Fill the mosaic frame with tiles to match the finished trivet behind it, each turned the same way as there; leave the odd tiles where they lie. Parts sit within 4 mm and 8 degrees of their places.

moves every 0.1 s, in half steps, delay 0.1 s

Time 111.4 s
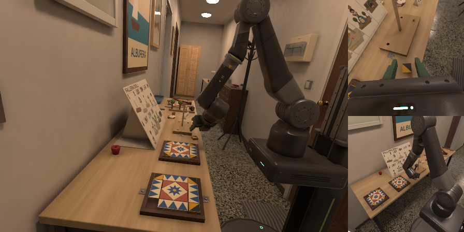C517 R536585474476569568595501532045e565450433

hold
hold
hold
hold
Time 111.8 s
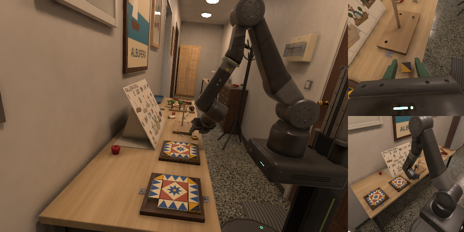C517 R536587474477570568595500532045e562452434

hold
hold
R502498498
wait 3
R502508498
R500518498
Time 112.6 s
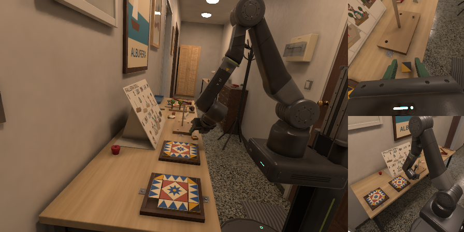C517 R536587473477570568595501532045e562452433

R500520498
R500518500
R502514500
R502508500
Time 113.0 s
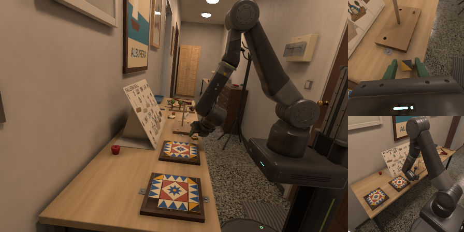C517 R536592473477570568595500532045e558456433

hold
hold
R502498500500502500460
R502500500500502500460
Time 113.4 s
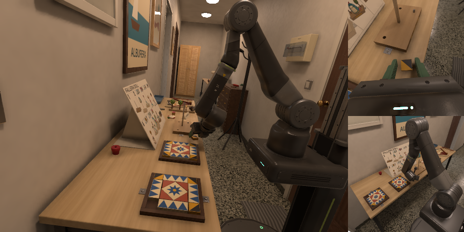C517 R536592473477570568595500531045e557457433

R502500500500500500460
hold
R502498500500500500470
hold
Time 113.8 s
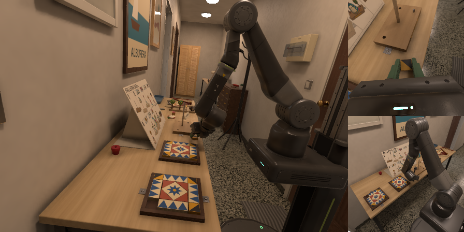C517 R536592473477570568595500531029e557457433

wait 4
R504480499500500502500
R502458498501498504500
R500436490499494508500
R496422480496488513500
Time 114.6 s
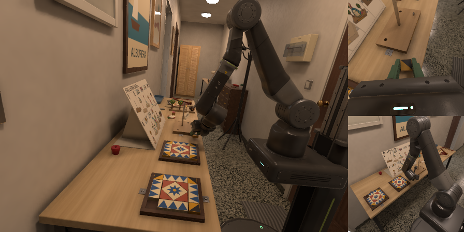C517 R536588473476569568595501532029e561453433

R489426463494476511500
R483440452493468507500
R480460445494464503500
R481476442494462501500
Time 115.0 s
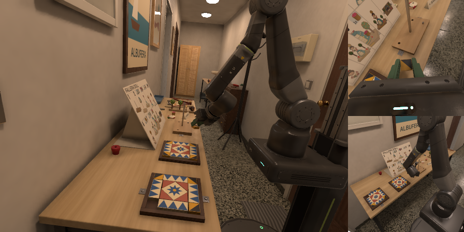C517 R534573466461569561588510546029e580441430

R479488443494462499500
R479494443495464497500
R479496443495464495500
R479498441495462495500
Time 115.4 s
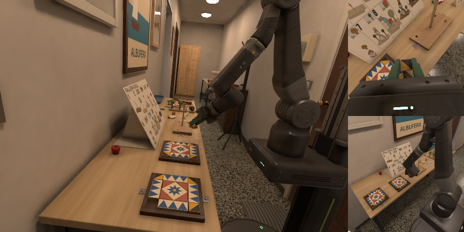C517 R529570453447572545572511568029e587437427

R481500440497462494500
R481500440497462496500
R479498441497462496500
R479498441497464496500
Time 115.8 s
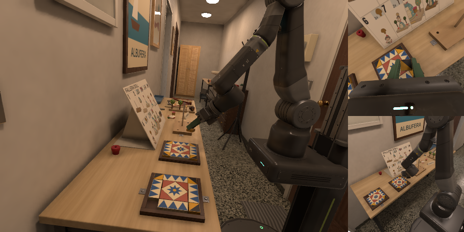C517 R524570440439575527551510586029e590436425

R481498438498462498500
R481500438498462498500
R481500440498462498500
R481498440498462498500
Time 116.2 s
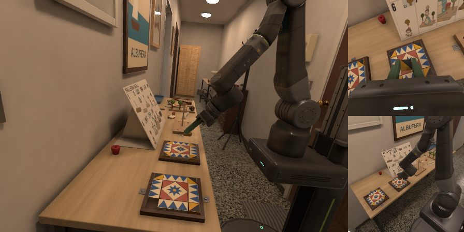C517 R519570427436576508525511596029e589436423

R481496438498462498500
R481498438500464500500
R481498438500462500500
R481498438498462502500
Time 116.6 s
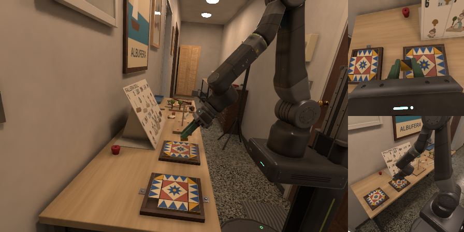C517 R515570414437577490498511599029e587437421

R483496440498462502500
R481496440498462502500
R483496440498462502500
R483498440499464504500
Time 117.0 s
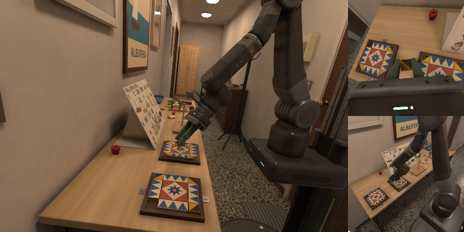C517 R510570401442577472469511594029e584439420

R483498440499462504500
R483498440499462504500
R483496442499464504500
R485496442499464506500
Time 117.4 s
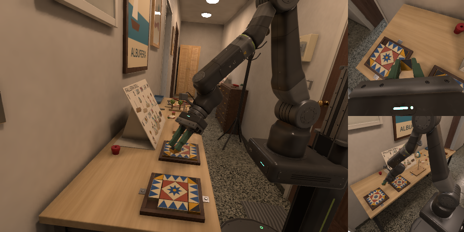C517 R505570386451575455441510580029e577443416

R485498442499462506500
R483498442499462508500
R484498444499464508500
R486498444498464509500
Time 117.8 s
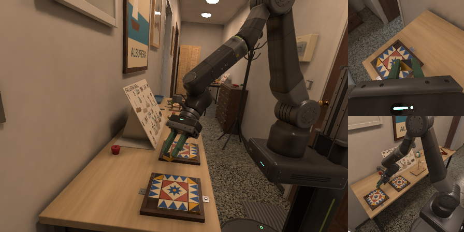C517 R502570375461573444423507563029e573446414

R488498443498464509500
R486500444498464509500
R486506444499464508500
R486514444499464508500
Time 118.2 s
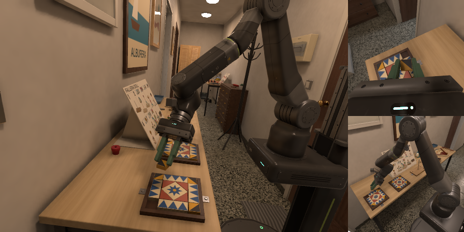C517 R498570362473570434408502540029e567451409

R486524446497464507500
R487536452497468505500
R492548465500476500500
R496552478502484498500
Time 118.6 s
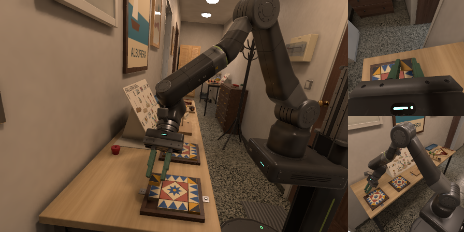C517 R494576350488569429401498514029e558460404

R498544490
R500532498
R502516502500500500500
hold
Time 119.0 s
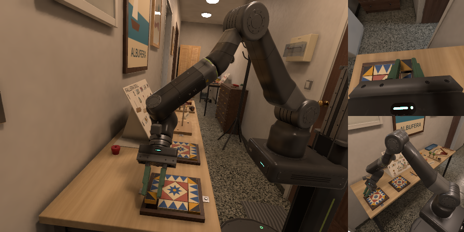C517 R493586347494570428400499507029e551468400

hold
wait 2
R501498504
hold
hold
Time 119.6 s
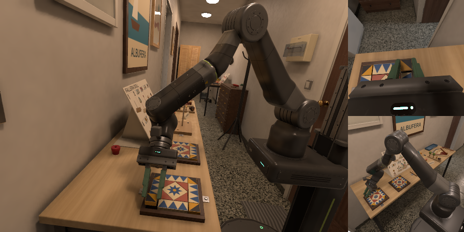C517 R493587347495570428400499507029e551469400

R502498502
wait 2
R502502502
R503506504
R505508503
R507508505
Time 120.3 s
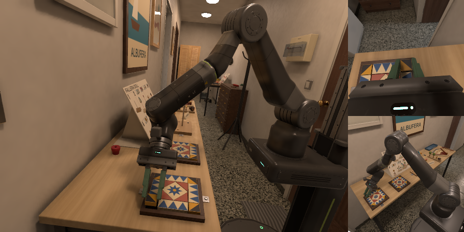C517 R493587348495570428400499507029e550469400

R507506503500500498500
R502506502500500498510
hold
hold
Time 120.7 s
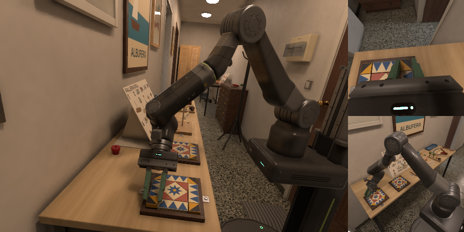C517 R494589348495570428400500507029e549470400

hold
hold
hold
hold
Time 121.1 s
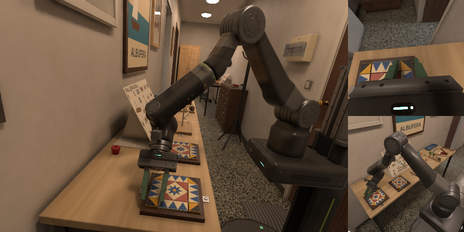C517 R494589348495570428400500507039e549470400

hold
R502482502498500502500
R502464502498500502540
R503442506499500504540
R503428508497500507540
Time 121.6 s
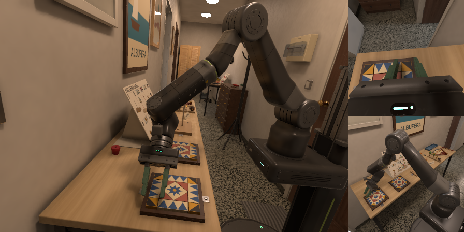C517 R494585348494569428400499507039e551468401

R503420516497500507540
R502422524499500504540
R502438534500500500540
R505458538501500496531
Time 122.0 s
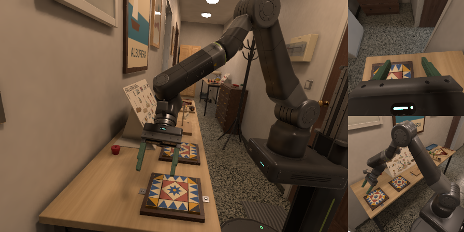C517 R494568352491568427400495507079e560458405

R505478536503500493500
R503492528503500493500
R501498516
R501498506
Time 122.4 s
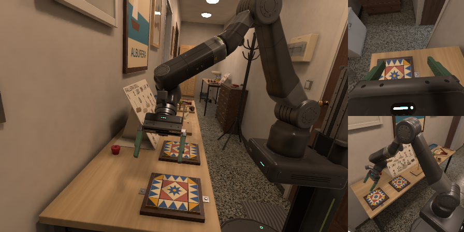C517 R495564359494569428400500507110e562454409

hold
hold
hold
hold
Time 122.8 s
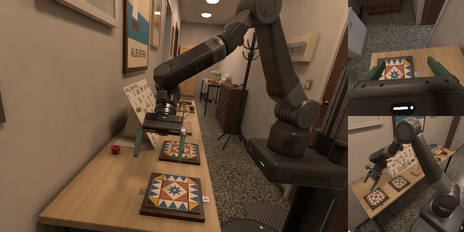C517 R495564359494570428400500507110e562454409

hold
hold
hold
hold
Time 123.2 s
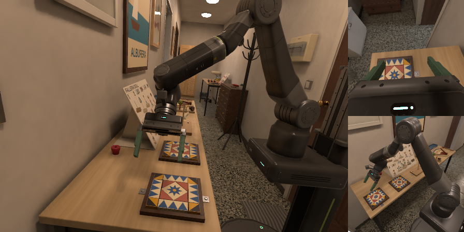C517 R495564359494570428400500507110e562454409

done
